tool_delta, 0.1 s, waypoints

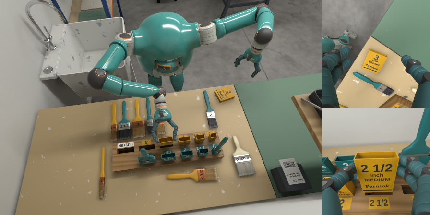R -18 862 288, 13 33 -93, -99 2 -14, 66, tips 0 -41 146, 12 43 147, -12 42 147. L 440 834 683, 0 100 1, 62 1 -78, 92, tips 0 55 146, 12 -54 147, -12 -54 147. Base. Camera 1010, -4 88 47, 100 5 0

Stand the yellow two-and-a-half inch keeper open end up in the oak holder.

R497500503500500501485t500505500i500497500m500495500 L500500500501500500499t500500500i500500500m500500500 B500500500
